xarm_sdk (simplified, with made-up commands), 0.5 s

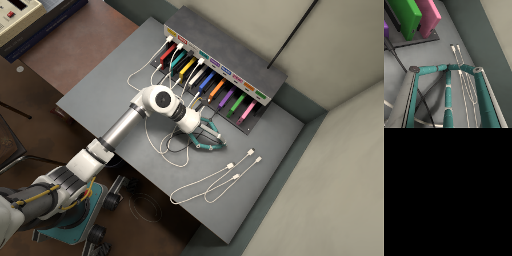R 433 -558 33, -3 -81 -58, -94 -18 30, 5, tips 0 -10 198, 6 4 198, -7 5 198. Base. Camera 180 -464 841, 32 3 -95, 33 -94 8
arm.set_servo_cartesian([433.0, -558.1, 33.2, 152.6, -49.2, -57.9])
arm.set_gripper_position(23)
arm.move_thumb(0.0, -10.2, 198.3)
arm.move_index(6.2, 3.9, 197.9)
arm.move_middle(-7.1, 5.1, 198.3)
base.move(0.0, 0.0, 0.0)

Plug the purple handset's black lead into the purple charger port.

arm.set_servo_cartesian([432.8, -558.1, 37.7, 152.6, -49.1, -57.9])
arm.set_gripper_position(0)
arm.move_thumb(0.0, -4.5, 196.4)
arm.move_index(1.2, 0.8, 196.0)
arm.move_middle(-0.1, -0.8, 195.4)
base.move(0.1, 0.1, 0.0)
